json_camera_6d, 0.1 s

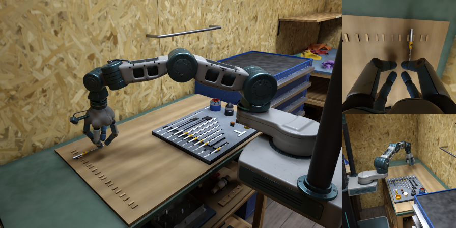R -272 104 984, -9 84 53, 2 -53 85, 23, tips 0 -21 158, 21 0 158, 0 21 158, -21 0 158. Base. Camera 567, -3 -91 -42
{"arm": {"position": [-0.272, 0.104, 0.984], "rotation": [-0.996, -0.090, -0.029, 0.023, -0.529, 0.848], "gripper": 0.023, "thumb": [0.000, -0.021, 0.158], "index": [0.021, 0.000, 0.158], "middle": [0.000, 0.021, 0.158], "ring": [-0.021, 0.000, 0.158]}, "base": [0.000, 0.000, 0.000]}

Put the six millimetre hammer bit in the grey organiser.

{"arm": {"position": [-0.311, 0.108, 0.983], "rotation": [-0.993, -0.112, -0.040, 0.026, -0.535, 0.845], "gripper": 0.023, "thumb": [0.000, -0.021, 0.158], "index": [0.021, 0.000, 0.158], "middle": [0.000, 0.021, 0.158], "ring": [-0.021, 0.000, 0.158]}, "base": [0.000, 0.000, 0.000]}
